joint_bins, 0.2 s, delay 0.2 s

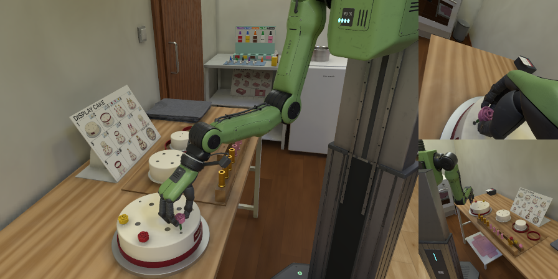R joints 11 -1 82 -56 -2, 554 -144 136, 0 0 -100, 100 3 0, 20, tips 15 27 124, 24 62 125, 6 62 125, -10 42 56. Torso joints 930. Base. Camera 856 431 676, -52 -73 -44, -81 59 -3

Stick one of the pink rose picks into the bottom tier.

127 128 126 132 127 13 128 128 128 128 128 128 128 128 128 128 128 128 128 128 128 128
